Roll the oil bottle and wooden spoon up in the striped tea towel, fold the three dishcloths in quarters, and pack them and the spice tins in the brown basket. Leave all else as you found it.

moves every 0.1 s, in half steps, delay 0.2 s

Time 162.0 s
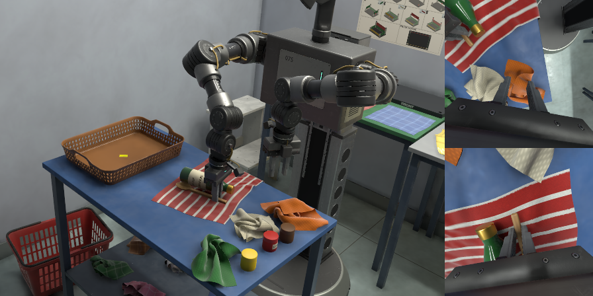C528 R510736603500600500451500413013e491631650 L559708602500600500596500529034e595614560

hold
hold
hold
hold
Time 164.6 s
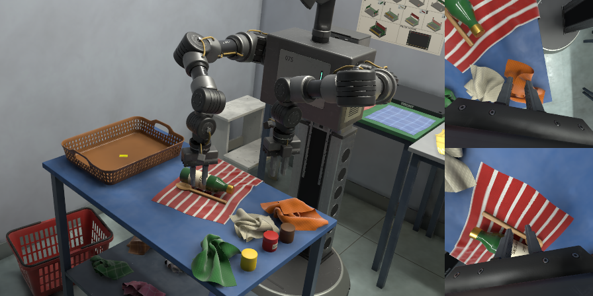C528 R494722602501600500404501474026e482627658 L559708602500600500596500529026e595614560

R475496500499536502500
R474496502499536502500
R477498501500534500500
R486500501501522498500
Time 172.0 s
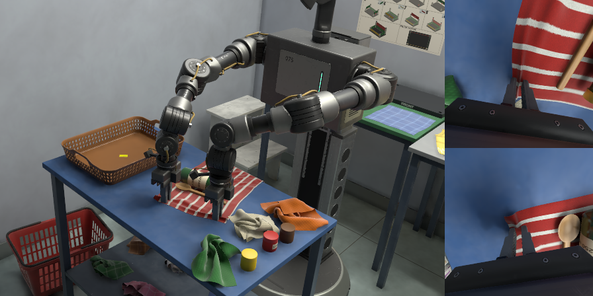C528 R468738599500600499544501590012e484648655 L511738579500600500544501590012e567643578

R500506500502500501497 L503506499501500498497
hold
L500508500501500498497
L500506500500500500500
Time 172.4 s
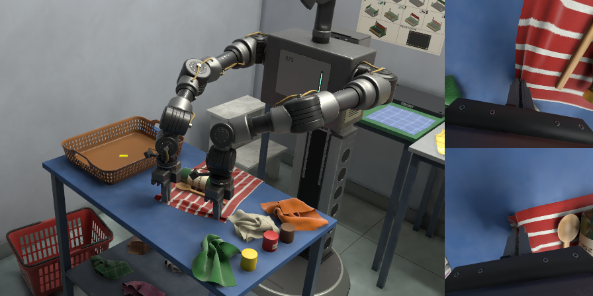C528 R468738599500600500544500590004e485648655 L511738579500600500544501590003e567643578

R497508501500500500497
L503508499500500500507
hold
R497506501
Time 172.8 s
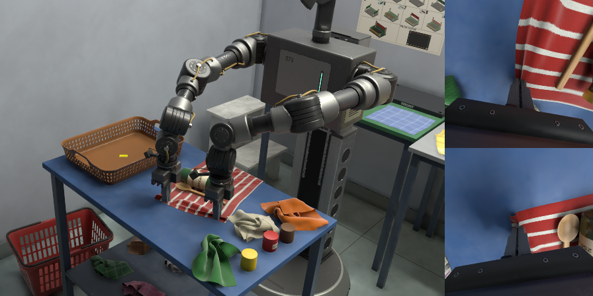C528 R468738599500600500544500590002e485648655 L511738579499600499544501590002e567643578

hold
R497508501502500501507
L503506499
R499506502
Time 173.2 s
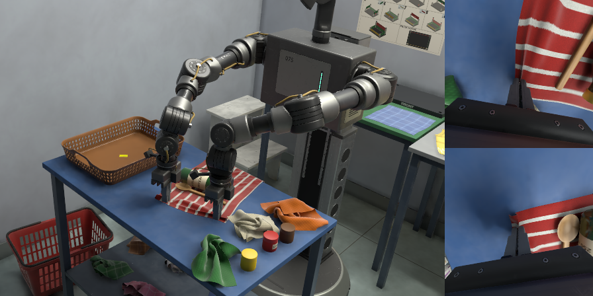C528 R468738599500600500544500590002e485648655 L511738579499600499544501590003e567643577

hold
hold
R497506501501500498500
hold
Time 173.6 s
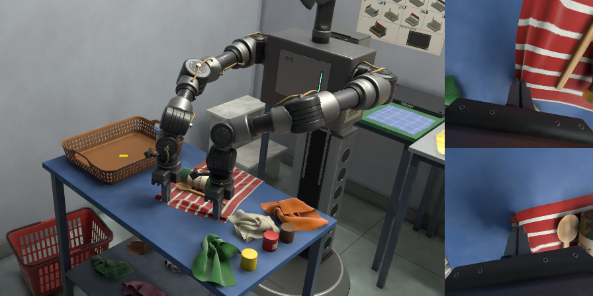C528 R468738599499600500544500590002e485648655 L511738579499600499544501590003e567643577

R497506501500500500490 L501506498501500498490
R499498502 L500498500
R498486504 L502486501
R500474504 L501474503
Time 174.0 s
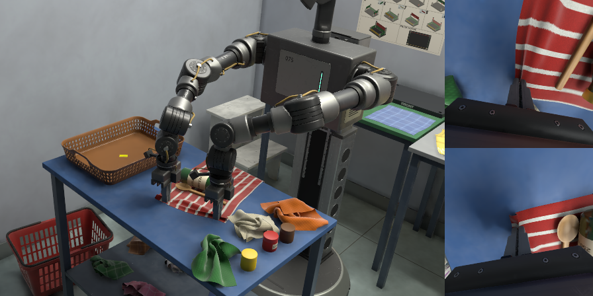C528 R468738599500600500544500590002e485648655 L511738579499600500545501590003e567643577

R502466505 L501468503501498498500
R502466505 L501466503
R503468504e491468504 L501468503
R503472506501500498500e486466509 L502470505
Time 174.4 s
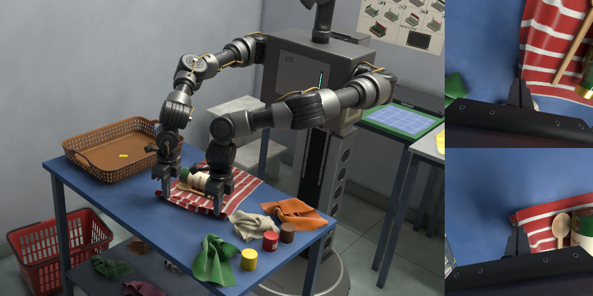C528 R469732600500600500544500590002e482645657 L511732579500600500544500590002e567640577

R505472512496500498500 L505474512498500499500
R508474515 L508474515497500501500e505476496
R507470517495500497500 L508472515497500501500
R508476515495500497500 L509476516497500501500
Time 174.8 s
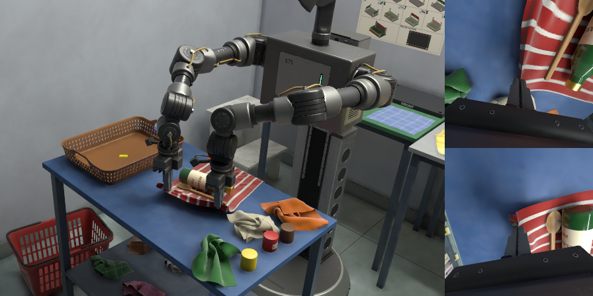C528 R469726602501600498544501590001e479639660 L512726581500600499544501590002e568636577

R508476515 L508478515497500501500
R506474514496500498500e479474527 L506474514497500501500e503468504
R508476515495500497500 L508474515497500501500e505462503
R510476519494500499500 L510476519495500502500
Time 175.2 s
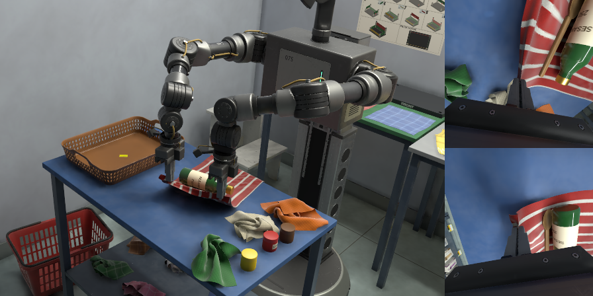C528 R471720605502600495544503590001e473633666 L513721584499600497544503590002e570631575

R510482524494500499500 L511484522495500502500
R510488524494500499500 L513488523495500502500
R511490522494500499500 L511490522494500503500
R513490523493500501500 L511490522494500503500e504480502
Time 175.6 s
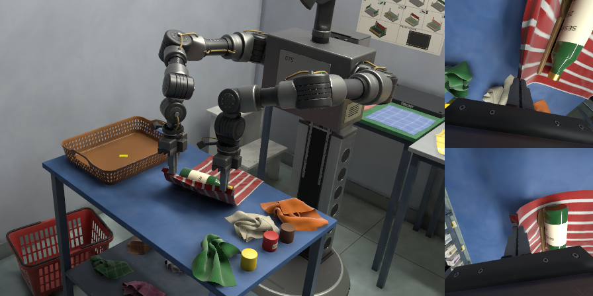C528 R473716609503600490544507589001e467629673 L515716589498600494544507590002e570625576

R512488525493500501500 L513488523495500502500e500470509
R512488525493500501500 L514488525495502502500e499470511
R512488525493500501500 L512488525495502502500e497480510
R512490525493500501500 L512490525495500502500e498486508
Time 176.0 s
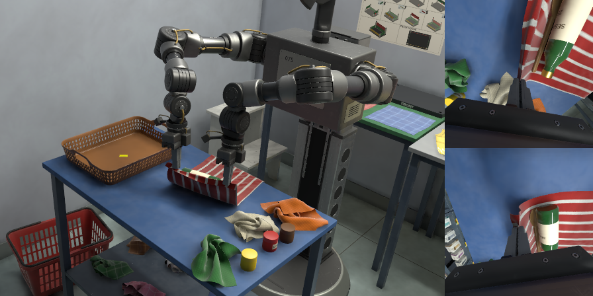C528 R476714614502599485544512589001e462628681 L518714593496599489544512589002e571621577

R512490525496498500500 L512490525494500503500
R510494524496498500500 L513494523494500503500
R511500522493500501500 L511500522494500503500
R508506515493500501500 L508504515
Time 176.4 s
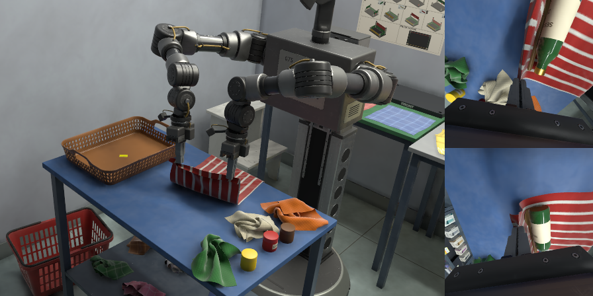C528 R478712620502598481544517588001e459628688 L520712599493599485544517588002e570617579

R503504506
hold
hold
L502500501
